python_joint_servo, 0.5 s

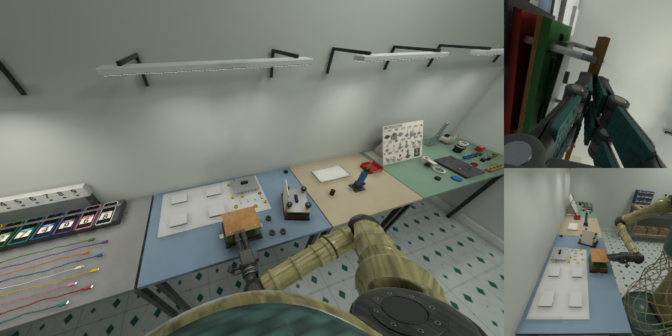R joints 42 45 75 131 -56 98 10, 527 -104 102, 100 -3 -2, 2 0 100, 4. Torso joints 721. Base. Camera 131 -28 830, 73 -25 -64, -32 -95 0
arm.servo_j([0.739, 0.782, 1.311, 2.279, -0.973, 1.704, 0.179])
arm.gripper.move(0.004)
torso.move(0.721)
base.move(0.000, 0.000, 0.000)

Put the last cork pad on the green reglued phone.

arm.servo_j([0.721, 0.779, 1.314, 2.252, -0.977, 1.690, 0.201])
arm.gripper.move(0.000)
